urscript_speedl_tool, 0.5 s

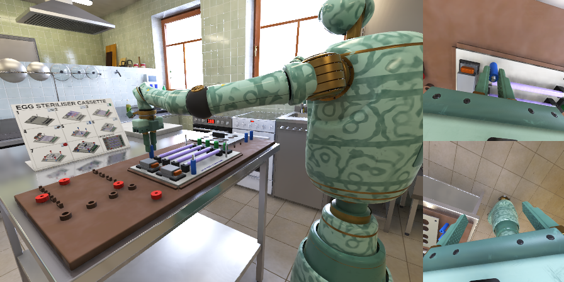R 482 111 1243, 0 100 -1, 100 0 -2, 110. L -247 237 797, 0 100 0, 61 0 79, 17. Base. Camera 323, -1 26 97, 100 3 0

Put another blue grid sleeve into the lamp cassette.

speedl(in_tool([0.000, 0.000, 0.000, 0.00, 0.00, 0.00]), a=5) # right
rq_move(0) # right
speedl(in_tool([0.000, -0.001, 0.026, 0.00, 0.00, 0.00]), a=5) # left
rq_move(255) # left
set_base([0.000, 0.000, 0.000])
